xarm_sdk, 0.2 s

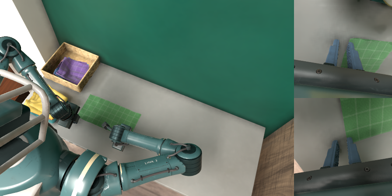R 313 -200 805, 24 1 -97, 97 2 24, 18. L 313 66 802, 26 0 -97, 97 1 25, 18. Base. Camera -15 -396 1911, 46 15 -88, 39 -92 5
right.set_servo_cartesian([313.1, -199.8, 805.5, 166.1, -0.3, 91.3])
right.set_gripper_position(142)
left.set_servo_cartesian([313.5, 66.3, 802.3, 165.2, 0.3, 90.3])
left.set_gripper_position(142)
base.move(0.0, 0.0, 0.0)

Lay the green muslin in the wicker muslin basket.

right.set_servo_cartesian([309.0, -199.8, 816.7, 170.5, -0.4, 91.3])
right.set_gripper_position(188)
left.set_servo_cartesian([309.4, 65.3, 814.5, 169.7, 0.2, 90.3])
left.set_gripper_position(180)
